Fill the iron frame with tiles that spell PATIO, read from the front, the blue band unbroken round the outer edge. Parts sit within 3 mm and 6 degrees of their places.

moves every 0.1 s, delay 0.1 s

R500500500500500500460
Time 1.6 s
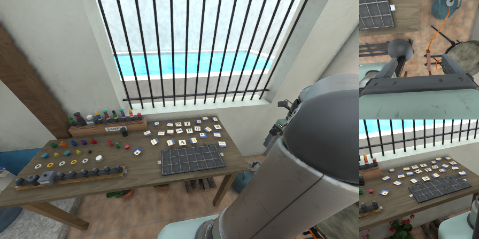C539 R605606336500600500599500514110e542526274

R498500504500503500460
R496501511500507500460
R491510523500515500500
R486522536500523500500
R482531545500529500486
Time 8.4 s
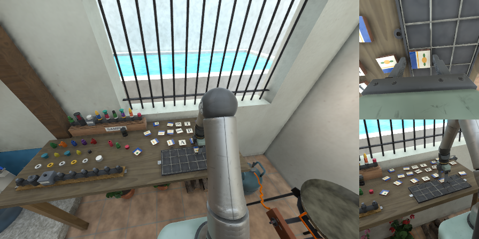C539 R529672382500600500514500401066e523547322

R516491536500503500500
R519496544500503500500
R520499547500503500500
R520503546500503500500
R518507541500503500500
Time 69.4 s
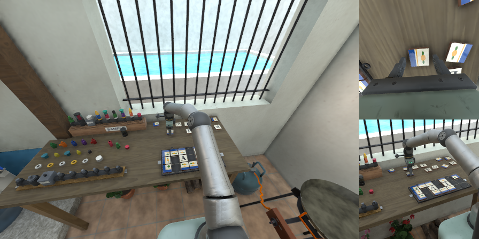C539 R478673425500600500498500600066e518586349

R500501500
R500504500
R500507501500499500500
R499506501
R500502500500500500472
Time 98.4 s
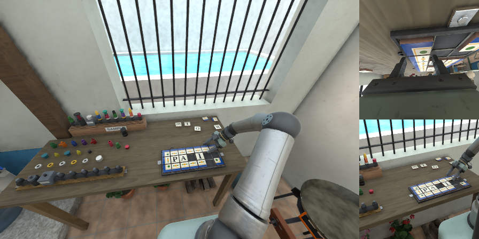C539 R543673383431572490514500401066e579568323

hold
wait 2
R501492505500502499500
R501485514500506499500e498493495
R503485530500514498500e497496499
R506489546500521497500e494500504
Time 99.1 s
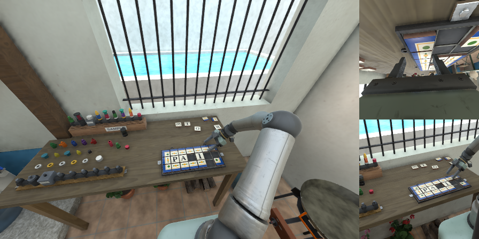C539 R544669388431573495507500400066e578566323

R507492558500526497500
R507495563500529497500
R509498566499531496500
R509500566499531496500
R510501566499531497500
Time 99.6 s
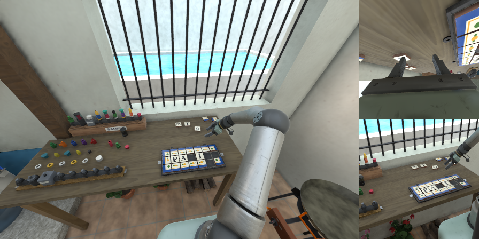C539 R548665420442577527457500410066e570570331

R510503565498531497500
R511504565498531497500
R511506564498531497500
R511508561497529497500
R509509556497527497500
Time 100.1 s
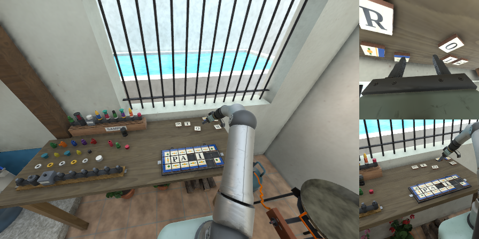C539 R555667455469581549415499448066e553586347

R506511541499520498500
R503512525500513499500
R503509512
hold
hold
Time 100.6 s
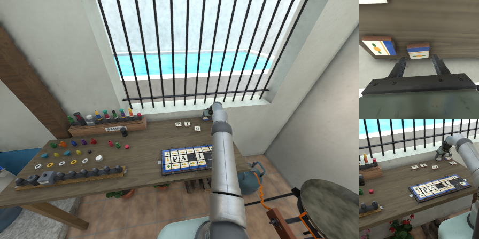C539 R557672470484583553404499472066e546603353

hold
hold
hold
R499503499
R499506497
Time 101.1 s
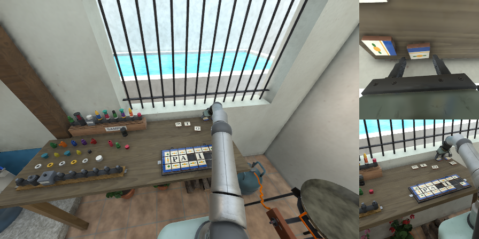C539 R557672470484583554404500472066e546603353

R499505498
hold
hold
R500500500500500500472
hold
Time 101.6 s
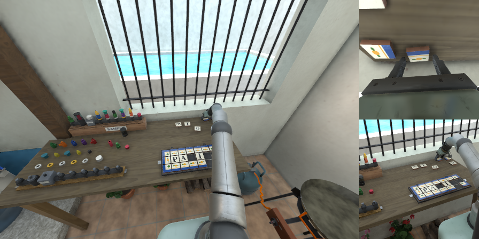C539 R557674470484583554404500472051e546603353

hold
hold
R500499499
R500491495500498500500
R500482488500495500500
R500482472500489500500
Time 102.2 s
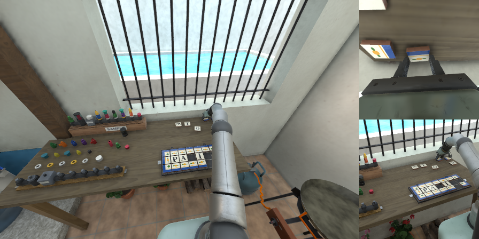C539 R557672469483583554404500471049e546600352

R499489457500482500500
R499493445500477500500
R498495439499474500500e534460471
R497496437499473501500
R498497437499473501500
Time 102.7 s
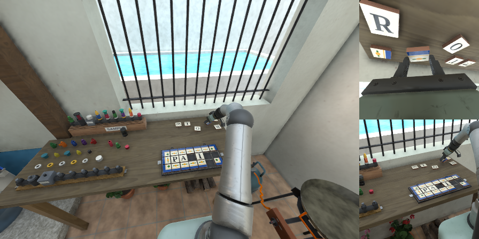C539 R556666445467583546420501440049e558576340

R499498437499474500500
R499499436499474500500
R500500436499473501500
R500501437499473501500
R501502436499473500500
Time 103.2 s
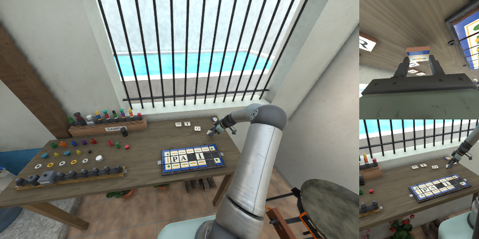C539 R555665407449583522462501407049e571561323

R501502436500474500500e512487479
R502503439499475501500
R502505445499477501500
R501507459499483500500
R501507473499489500500
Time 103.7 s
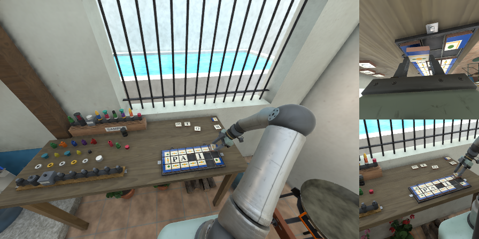C539 R555667376444583497506501400049e575555314

R501505487499494500500
R501502497500498500500
hold
hold
R500504500
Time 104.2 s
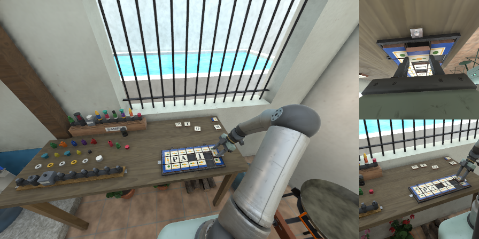C539 R555669371445583492514500401049e575555314

R500507500
R500507500
R500504500
R500502500
R500501500500500500517
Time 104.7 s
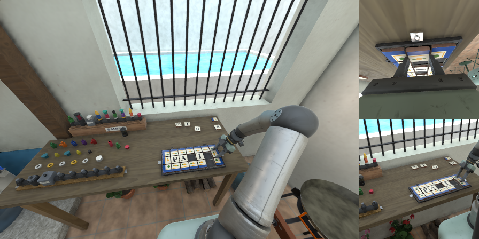C539 R555672371445583492514500401049e576557315

hold
hold
hold
hold
hold
R500498504
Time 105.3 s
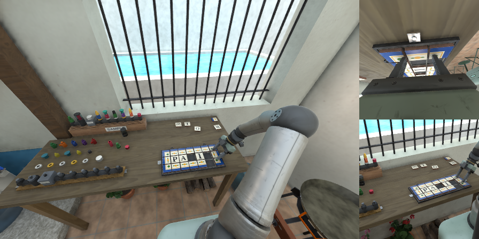C539 R555672370444583491514499401063e576557315

R500496503
R500492505501502500500
R501489511501505500500
R504488525501511500500
R507490541501517500500
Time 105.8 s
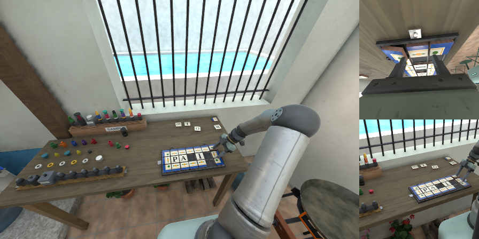C539 R556668372444583494509499400062e575555314

R509496560501524499500e501512512
R509507571500529499500
R510513568498531500500
R511503566499531500500
R513500566500531499500
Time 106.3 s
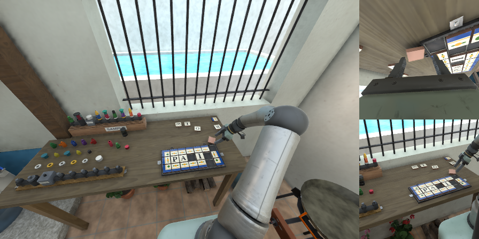C539 R562664403448583521462500407066e573562323

R514502566500531499500
R514502565500530500500
R515504565501530500500
R516506565501531499500
R516506564500531499500
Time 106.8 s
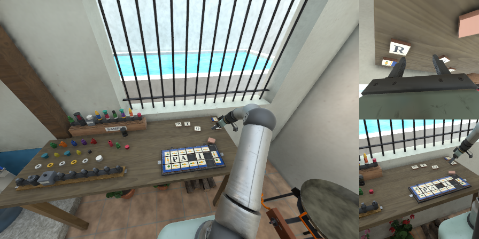C539 R570666438467583545419499442066e564576338

R515508561500530500500
R514509556501527500500
R510510541501520499500
R505511526501513499500
R502506513
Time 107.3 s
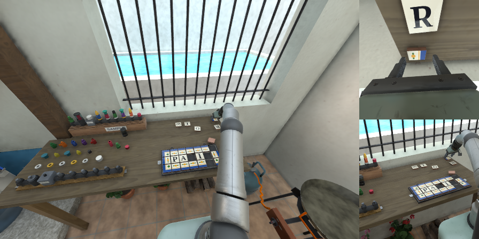C539 R578671465491584554401500484066e554601351

hold
R500500501501501500500
hold
hold
R499503500
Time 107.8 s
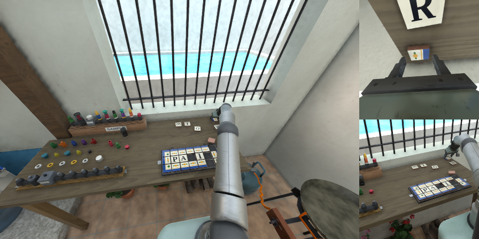C539 R578672467493583555401500487066e553603351

R499507499
R499507499
R500503499500499500472
hold
hold
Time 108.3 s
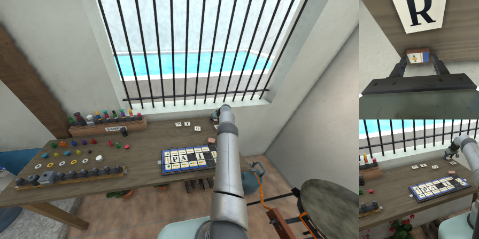C539 R578674467492583555401500487049e553603351

hold
R500499499
R499490495500498500500
R496482488500495500500
R492483473500489500500
R487490458500483500500
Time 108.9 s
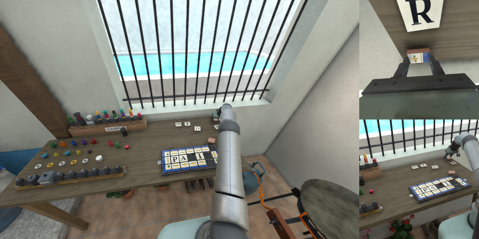C539 R576669463489583555402500481049e554591348

R484492446500478500500e523447470
R481494440499475500500e527455467
R480496438499474500500e525463468
R480497438499474501500
R481497438499474501500
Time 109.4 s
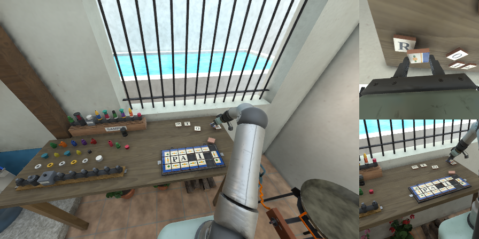C539 R567666433468583546419501442049e566567331

R482499438499474501500
R482500437499474501500
R483500437500474500500
R483500437500474500500
R483501436499474501500
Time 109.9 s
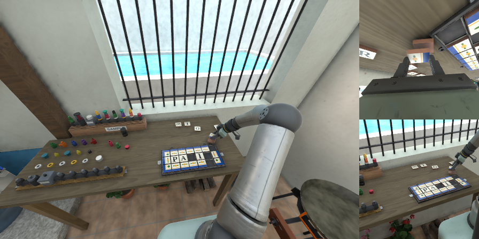C539 R556666399451583526455501411049e572555316

R484502437499474501500
R484503437499474500500e503488481
R485504439499475500500
R487504445499478500500
R491505459499483500500
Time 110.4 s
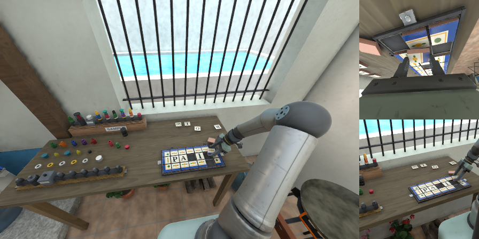C539 R547667365445583500500501400049e572548307

R494506474499489501500
R498505489
R500502497500499500500
hold
hold
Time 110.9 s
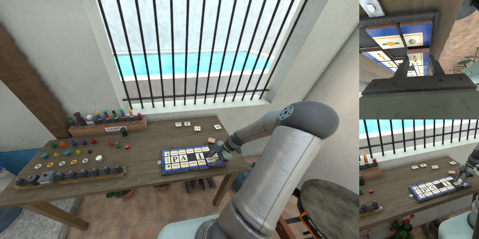C539 R545669355445583492514500401049e572548306

R500505500
R500510500
R500510500
R500506501
R500503500
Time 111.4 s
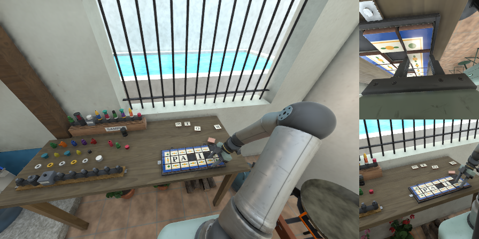C539 R545673355445583492514500401049e574550308

R500501500500500500517
hold
hold
hold
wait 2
R500492500
